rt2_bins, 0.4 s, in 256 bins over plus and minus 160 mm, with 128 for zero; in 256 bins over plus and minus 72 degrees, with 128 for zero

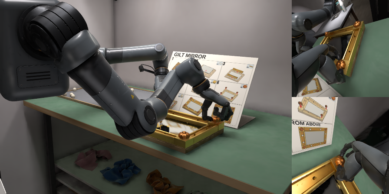R 652 -168 46, 1 1 -100, 72 -70 0, 15, tips 17 25 107, 26 68 108, 6 45 64, -13 42 57. L 589 99 50, 0 -2 -100, 46 89 -1, 16, tips 16 -25 107, 26 -69 108, 6 -45 64, -13 -42 57. Base. Camera -112 -860 393, 53 81 -25, 84 -55 1

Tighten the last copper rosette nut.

0 126 129 128 128 128 78 255 128 128 128 129 128 129 128 128 128 128 128 128 127 127 128 128 128 78 253 128 128 128 128 128 128 128 128 128 128 128 128 128 128 128
